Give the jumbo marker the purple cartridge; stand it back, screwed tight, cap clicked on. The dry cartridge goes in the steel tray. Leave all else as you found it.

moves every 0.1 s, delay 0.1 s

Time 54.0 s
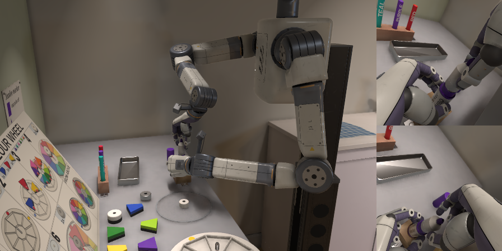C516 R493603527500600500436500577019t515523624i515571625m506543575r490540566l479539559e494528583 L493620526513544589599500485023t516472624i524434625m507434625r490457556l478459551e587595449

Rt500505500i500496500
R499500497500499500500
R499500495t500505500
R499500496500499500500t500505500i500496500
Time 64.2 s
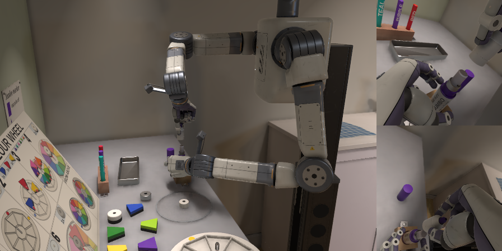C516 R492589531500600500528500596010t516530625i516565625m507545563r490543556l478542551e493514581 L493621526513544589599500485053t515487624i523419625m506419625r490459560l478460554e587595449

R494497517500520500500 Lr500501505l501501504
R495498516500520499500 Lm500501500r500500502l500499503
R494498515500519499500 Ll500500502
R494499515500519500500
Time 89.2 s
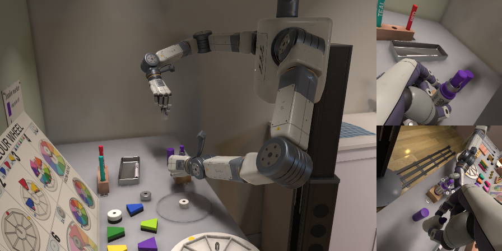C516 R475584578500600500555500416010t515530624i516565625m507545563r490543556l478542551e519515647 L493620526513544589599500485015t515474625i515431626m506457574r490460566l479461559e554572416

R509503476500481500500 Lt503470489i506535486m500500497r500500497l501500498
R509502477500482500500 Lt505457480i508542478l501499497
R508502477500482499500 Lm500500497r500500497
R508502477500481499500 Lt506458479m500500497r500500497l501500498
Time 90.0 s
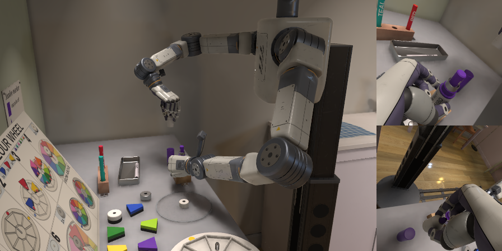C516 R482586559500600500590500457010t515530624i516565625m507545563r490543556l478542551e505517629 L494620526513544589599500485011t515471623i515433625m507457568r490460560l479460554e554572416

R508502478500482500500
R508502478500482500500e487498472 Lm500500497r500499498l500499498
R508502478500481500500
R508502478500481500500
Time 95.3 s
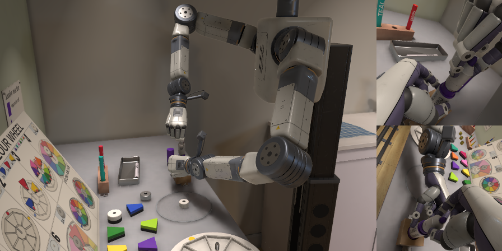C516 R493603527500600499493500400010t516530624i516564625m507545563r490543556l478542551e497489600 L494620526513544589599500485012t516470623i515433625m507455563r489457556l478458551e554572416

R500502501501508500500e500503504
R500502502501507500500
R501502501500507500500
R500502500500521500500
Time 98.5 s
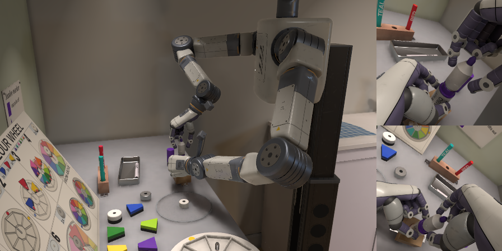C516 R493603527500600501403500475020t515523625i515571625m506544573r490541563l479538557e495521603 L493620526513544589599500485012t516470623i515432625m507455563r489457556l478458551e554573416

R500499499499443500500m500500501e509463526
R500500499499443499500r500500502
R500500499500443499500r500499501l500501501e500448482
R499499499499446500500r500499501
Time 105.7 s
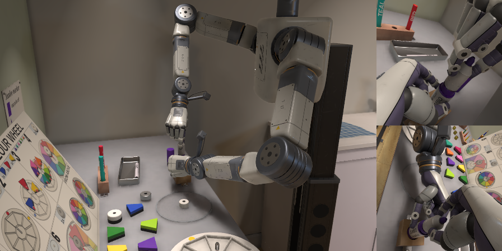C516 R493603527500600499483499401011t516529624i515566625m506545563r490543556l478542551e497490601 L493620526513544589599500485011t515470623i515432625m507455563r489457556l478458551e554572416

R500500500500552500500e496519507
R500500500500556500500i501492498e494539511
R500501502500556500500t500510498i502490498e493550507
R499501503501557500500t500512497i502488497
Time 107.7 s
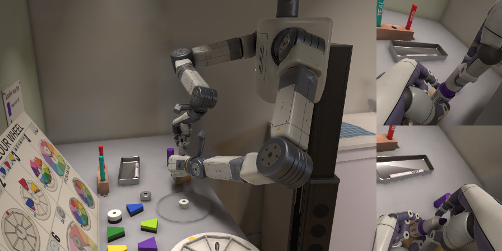C516 R493603527500600500434500575014t516527625i515566625m506545563r490543556l478542551e495532585 L494620526513544589599500485012t515470623i515432625m507455563r489457556l478458551e554573416

R500500500500481500500i500504500
R500500500500470500500t500497500i500502500m500499502r500499502l500499501
R500500500500458500500m500499506r500498504l500498504e497475521
R500500501500448500500m500498507r500497505l501497504e501484539
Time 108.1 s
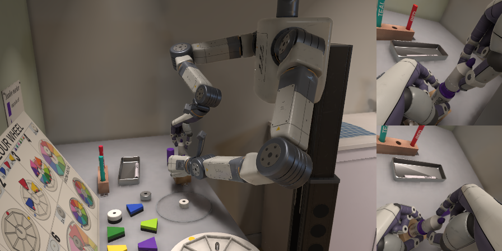C516 R493603527500600500413500550019t515523625i515570625m506545564r490542557l478541551e494527588 L493620526513544589599500485012t515470623i515432625m507455563r489457556l478458551e554572416

R500500501500444500500m500499507r500499506l501499505e506493551
R500500501499443500500m500500505
R500500500499443500500m500500502r500500504l500500503e509473545
R500499500499443500500m500500502
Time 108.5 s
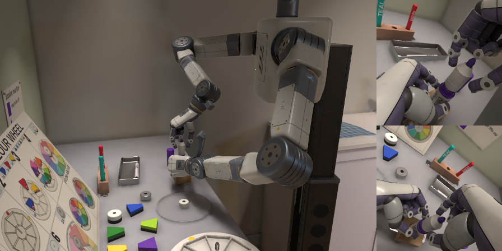C516 R493603528500600500404500473019t515523624i515570625m506543572r490541563l479540557e495521605 L494620526513544589599500485012t515470623i515433625m507455563r489457556l478458551e554572416

R500499499500443500500m500500502r500500502l500500502e508460524
R500499499499443500500r500500501e504452504
R499500499499446499500
R498500500499449499500
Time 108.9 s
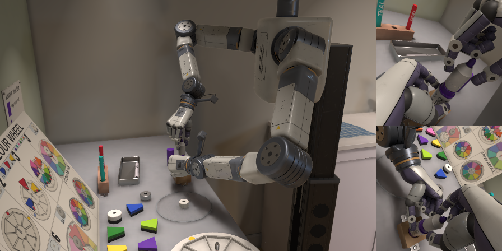C516 R494603527499600500454500411019t515523625i515570625m507543574r490540566l478540559e498505614 L494620526513544589599500485012t515470623i515432625m507455563r489457556l478458551e554572416

R498499499499455500500l501499501
R498498499500462500500e499477467
R500499500500467499500
R501501502501462499500e496506486
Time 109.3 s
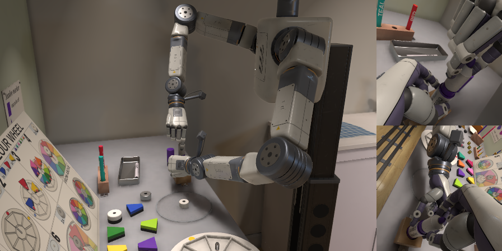C516 R493603527499600499513499401019t515523625i515570625m507543574r490540566l479539560e497490600 L494620526513544589599500485012t515470623i515432625m507455563r489457556l478458551e554572416

R500500500500452500500e493520491
R500501500500446500500e492532495
R500501500501443500500e492541494
R500500500501443500500e493544489
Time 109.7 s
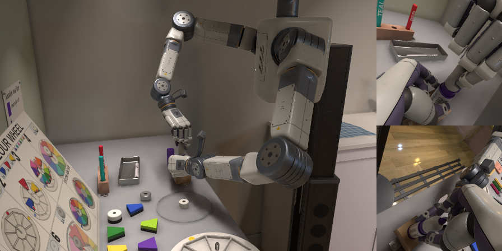C516 R493603527500600499574499432019t515523625i515570625m507543574r490540566l479539560e495497596 L494620526513544589599500485012t515470623i515433625m507455563r489457556l478458551e554572416

R500500501501443500500e494546482
R500500501501444500500e497540476 Le499499500
R500500500501444500500e499527469
R501500499500443500500
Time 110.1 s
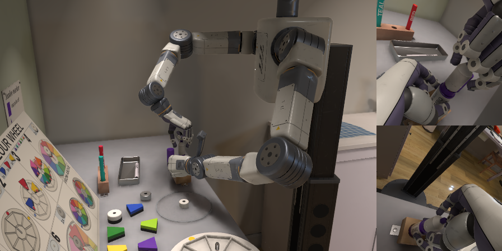C516 R493603528500600500600500506019t515523625i515570625m507543574r490540566l479539560e493514590 L494620526513544589599500485012t515470623i515433625m507455563r489457556l478458551e554572416

R502500498500443500500e501507466
R501500499501443500500e503518479
R502501499501443500500e504531491
R501501500500448500500e504531497
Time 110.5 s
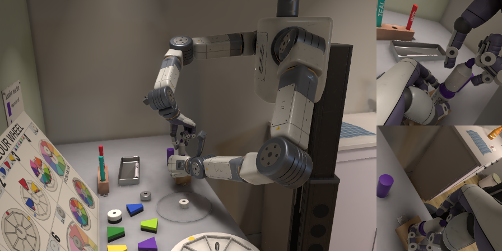C516 R493603528500600500563500577019t515523625i515570625m507543574r490540566l479539560e493520578 L494620526513544589599500485012t515470623i515432625m507455563r489457556l478458551e554572416

R501500500500457500500e504525502
R500499499500471500500
R501501499500486500500
hold
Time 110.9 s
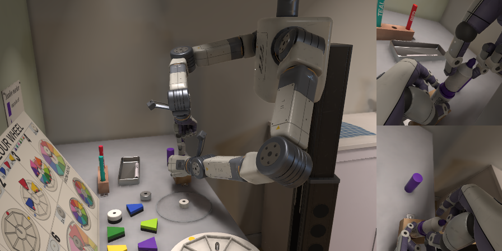C516 R493603528500600500515500599019t515523625i515570625m507543574r490540566l479539560e495530578 L494620526513544589599500485012t515470623i515432625m507455563r489457556l478458551e554572416

hold
hold
Re499495497
Re497479491
Re497467486
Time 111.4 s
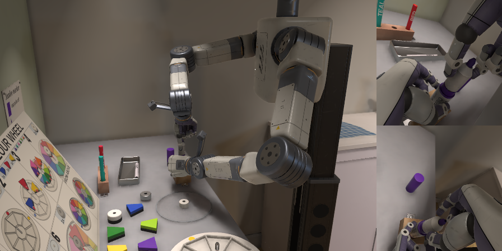C516 R493603527500600500514500599019t515523625i515570625m507543574r490540566l479539560e494529577 L494620526513544589599500485012t515470623i515433625m507455563r489457556l478458551e554572416

Re498462482
Re501462480 Le500501500
Re504463477
Rt500505500i500495500e505469479
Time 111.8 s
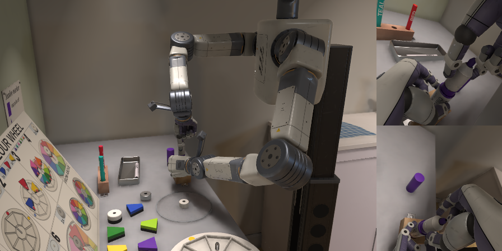C516 R493603527500600500514500599019t515523625i515570625m507543574r490540566l479539560e494514570 L494620526513544589599500485012t515470623i515433625m507455563r489457556l478458551e554573415

R500500499
R500499498500501500500t500505500i500495500
R500500498500502500500t499500500i500495500e499507502
R500500499500502500500i500495500e498511505
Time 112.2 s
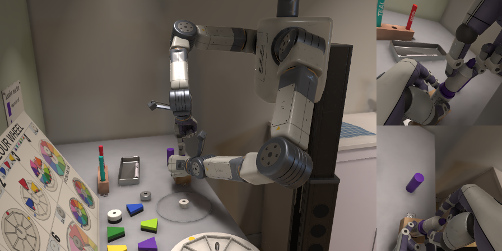C516 R493603527500600500514500599013t516527625i515566625m507543574r490540566l479539560e495506565 L494620526513544589599500485012t515470623i515433625m507455563r489457556l478458551e554572416

R500500500500503500500t500505499i501495499l500500499e498510506
R500500500500507500500t501513497i502490497m500500497r500500497l500500498e498512508
R500500500500518500500t502519495i503485494l500500497e497520513 Le501502499
R500500500500530500500i502484494m500500497r500500497l501500497
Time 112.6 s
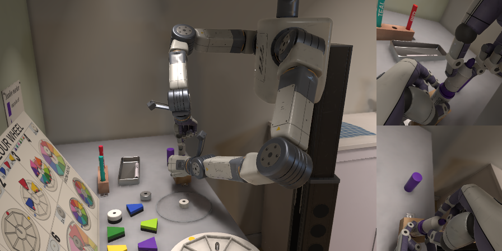C516 R493603527500600500520500598011t515527624i516564626m507543574r490540565l479539559e494511568 L494620526513544589599500485012t515470623i515433625m507455563r489457556l478458551e554573415

R499500501500543500500t502518495i502483494m500500497r500500497
R500501501500552500500m500500497r500500497l501501497
R500500500500556500500m500500497r500500497e498509529
R500500500499556500500
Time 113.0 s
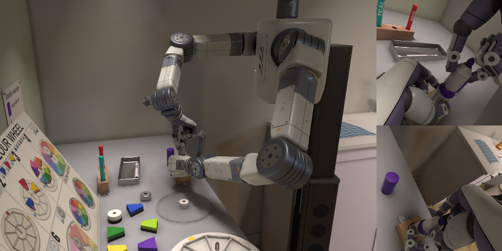C516 R493603527500600500570500571010t515528624i516563625m507543569r490540561l479539556e493518575 L494620526513544589599500485012t515470623i515433625m507455563r489457556l478458551e554573415

R500500501499557500500m500500497r500501497l500500498
R500500501500557500500
R500500501500556500500
R500500500499557500500m500500497r499501498l500501499e507495549
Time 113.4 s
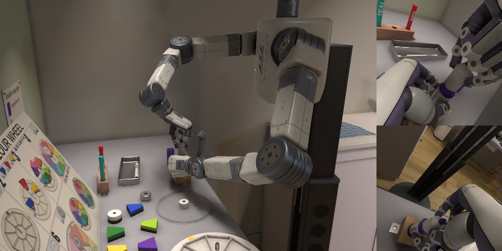C516 R493603527500600501600500499010t515529624i516563625m507544566r491541558l479540553e493520591 L493620526513544589599500485012t515470623i515433625m507455563r489457556l478458551e554572416

R500500500499557500500
R500500501499557500500
R500500501499556501500i502484495m500501499r500502499l500501499
R500500500499552501500
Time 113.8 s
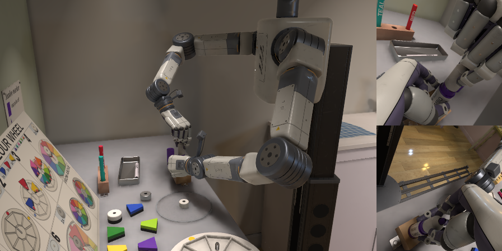C516 R493603527501600501567500426010t515529624i516563625m507544563r490542556l479541552e497517610 L493620526513544589599500485012t515470623i515432625m507455563r489457556l478458551e554573416

R501499500499536500500
R501500499499518500500
R500500499500509500500
R500500500500507501500
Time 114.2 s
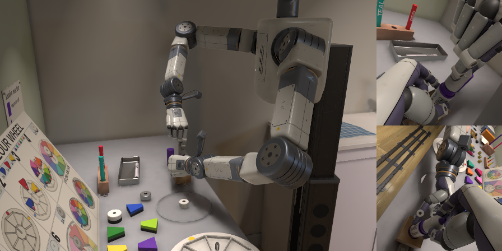C516 R493603527501600500520500402010t515529624i515564625m507544563r490543556l478541551e498506614 L494620526513544589599500485012t515470623i515432625m507455563r489457556l478458551e554573416

R500500501500508501500
R501500500500508500500
R500500500500508500500
R500500499500507500500
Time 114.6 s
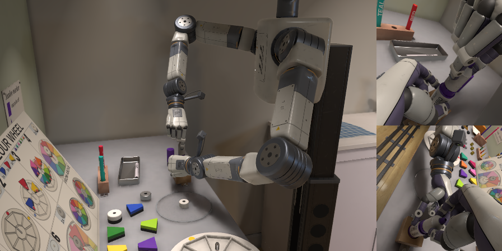C516 R493603527500600500509500400010t515529624i515564625m507544563r490543556l478541551e498499610 L494620526513544589599500485012t515470623i515432625m507455563r489457556l478458551e554573416

R500500500500507500500
R501499499500507499500
R501499499500508500500
R500499500500508500500e500487486
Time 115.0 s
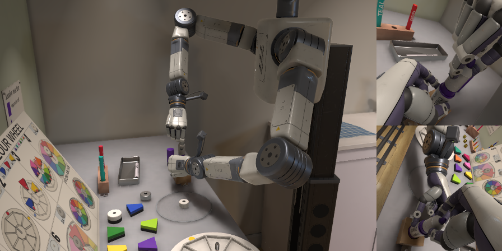C516 R493603527501600500498500400010t515529624i515564625m507544563r490543556l478541551e497493604 L494620526513544589599500485012t515470623i515433625m507455563r489457556l478458551e554573416

R499499499500508501500e500496497
R499500501500509500500t502516495i503482494m500501500
R499501502500523500500e500503505
R500500501500541500500e499508504
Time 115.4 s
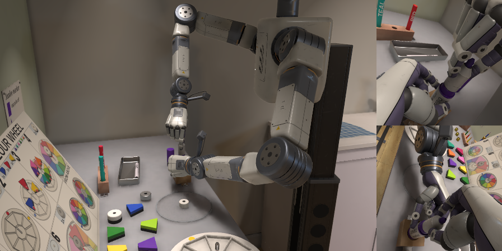C516 R493603527500600499487499401010t515529624i515564625m507545563r490543556l478541551e497490600 L494620526513544589599500485012t515470623i515432625m507455563r489457556l478458551e554572416

R501500500501554500500e496524510
R501500500500556500500e494544516
R500501502501557500500
R499501503500557500500
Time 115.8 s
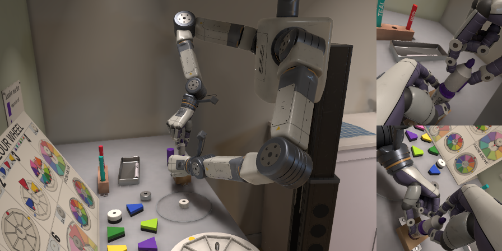C516 R493603526500600499428500431010t516529624i515564625m507545562r490543556l478541551e496499604 L494620526513544589599500485012t515470623i515432625m507455563r489457556l478458551e554572416

R499500500500556500500e494545475
R500500499501557500500e495541469
R500500499501558500500e497535463
R499500499501557501500
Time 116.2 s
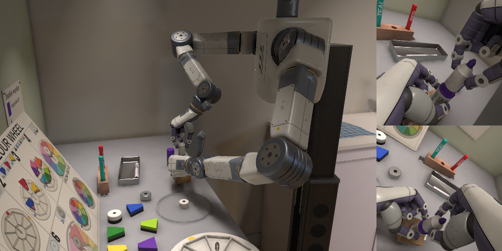C516 R493603527501600499400501506010t516529624i515564625m507545562r490543556l478541551e493517596 L494620526513544589599500485012t515470623i515433625m507455563r489457556l478458551e554573416

R499500500501551501500e502529474
R500500501501541501500
R500500501501525500500
R500500500500511500500
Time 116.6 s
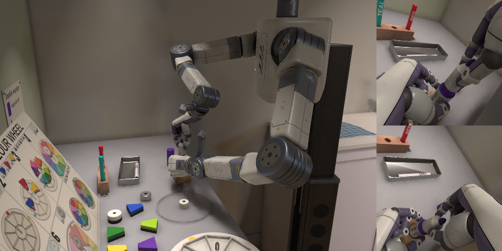C516 R493603527500600500429500570010t516529624i515563625m507545562r490543556l478541551e494529585 L494620526513544589599500485012t515470623i515433625m507455563r489457556l478458551e554572416

hold
hold
R500500500500498500500t500515496i502485495
R500500500500497500500t500507498i501493498
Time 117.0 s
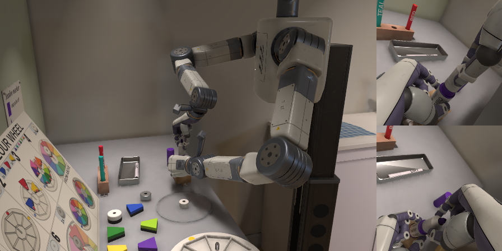C516 R493603527500600500436500577011t516529624i515563625m507545562r490543556l478541551e494531584 L494620526513544589599500485012t515470623i515433625m507455563r489457556l478458551e554572416

R500500500500495500500t500499500i500501500
R500500500500492500500t500497500i500503500
R500500500500483500500t500496500i500504500
R500500500500472500500t499495500i500506500m500499504r500499502l500499502e497481510
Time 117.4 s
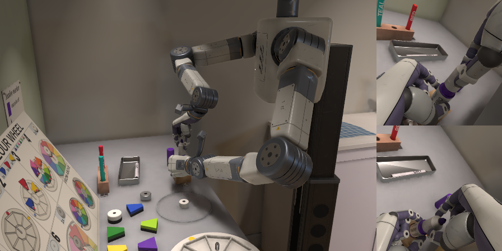C516 R493603527500600500431500572014t516527624i515565625m507545563r490543556l478541551e494530585 L494620526513544589599500485012t515470623i515433625m507455563r489457556l478458551e554572416

R500499500500459500500t499497500i500504500m500499506r500498506l500498505
R500500501500450500500m500500506r500499504l500499504e501486535
R500500501500446500500m499500506r500497504e506497548
R500500501500445500500m499499505r500498504l501499503
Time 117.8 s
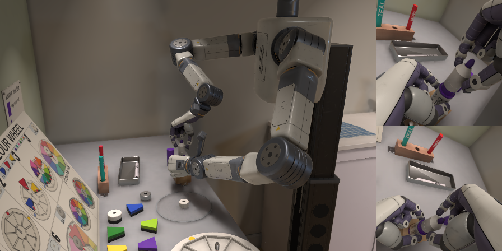C516 R493603527500600500403500526020t515523624i515570625m507544568r490541560l478540555e494523593 L494620526513544589599500485012t515470623i515432625m507455563r489457556l478458551e554572416

R500499500499446500500e508474542
R500500500499446500500m500500502l501499503
R500500499499445500500m500500502r500500502e509466528
R500500500500445499500e507465518
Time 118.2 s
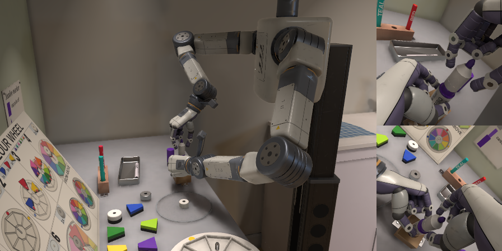C516 R493603528500600501413500450019t515523624i515571625m506543573r490539564l479539558e497515611 L494620526513544589599500485012t515470623i515433625m507455563r489457556l478458551e554572416

R499499500500445499500r500501501l500500501
R499499499499447499500r500501501
R498499499498458500500
R498498498499470500500
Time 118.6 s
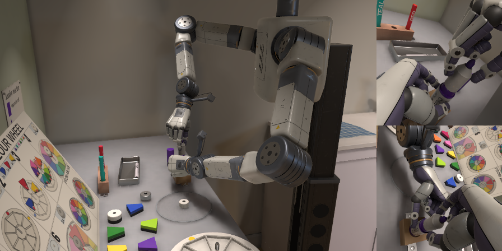C516 R494604528500600501475501403019t515522624i515571625m506543574r490540566l479539559e498497609 L494620526513544589599500485012t515470623i515433625m507455563r489457556l478458551e554572416

R499499499500475500500e499485475
R499500501500476499500
R500501502501470499500e497505488
R500500500500458500500e495513491
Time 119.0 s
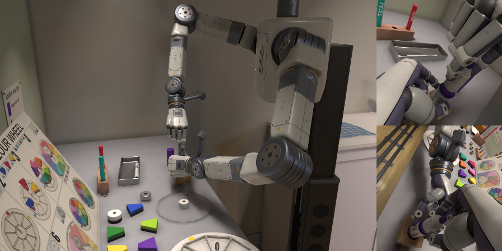C516 R494603527500600499514500401019t515522624i515571625m506543574r490540566l479539560e497490599 L494620526513544589599500485012t515470623i515433625m507455563r489457556l478458551e554572416

R501500499500449500500e493525494
R500500500500445500500e492536495
R499501501501446500500e492544492
R500501501501446500500e494545488
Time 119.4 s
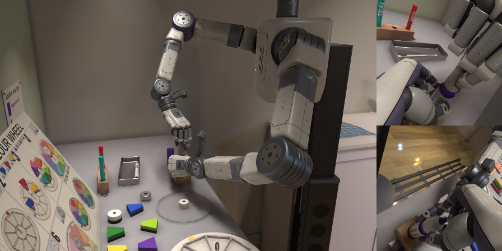C516 R494603527500600499573500432019t515522624i515571625m506543574r490540566l479539560e495499596 L494620526513544589599500485012t515470623i515433625m507455563r489457556l478458551e554572416

R500500501501446500500e496545482 Le500500500
R500500500501445500500e498536473
R500500499501449500500
R501500499500456500500
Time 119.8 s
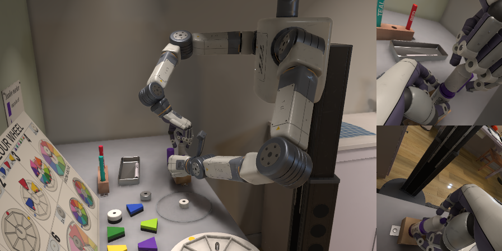C516 R493603528500600500600500503019t515522624i515571625m506543574r490540566l479539560e493517589 L494620526513544589599500485012t515470623i515433625m507455563r489457556l478458551e554572416

R502500499500469500500
R501500500500485500500
hold
hold
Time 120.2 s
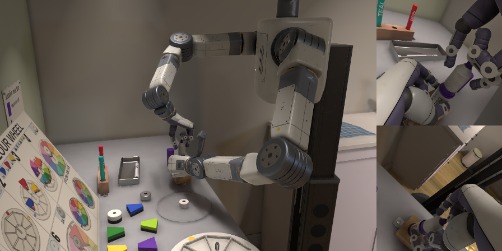C516 R493603527500600500588500547019t515522624i515571625m506543574r490540566l479539560e493517580 L494620526513544589599500485012t515470623i515432625m507455563r489457556l478458551e554573416

hold
hold
Re500495497
Re500488493
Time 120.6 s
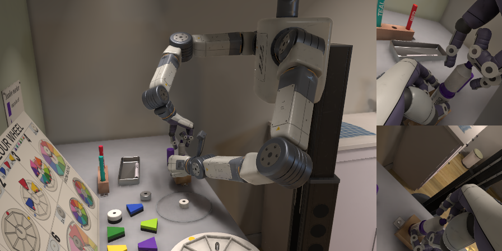C516 R493603527500600500588500547019t515522624i515571625m506543574r490540566l479539560e493517580 L494620526513544589599500485012t515470623i515432625m507455563r489457556l478458551e554572416

Rt500504500i500496500e500486490
R500501500t500505500i500495500
R500501499500501500500t500505500i500495500
R500502500t500505500i500495500e500506504
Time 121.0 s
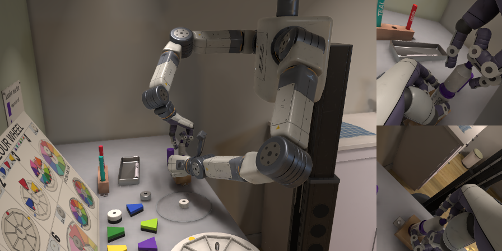C516 R493603527500600500588500547015t515525624i515568626m506543574r490540566l479539560e493512577 L494620526513544589599500485012t515470623i515432625m507455563r489457556l478458551e554572416

R500501500500502500500t500504500i500495500e499509504
R500501500500503500500t500502499i500497499e500505505
R500500500500505500500t500508497i501491497m500500498r500500498l500501499e500498503
R499500500500514500500t501515495i502486495m500500497r500500497l501500497e499498506
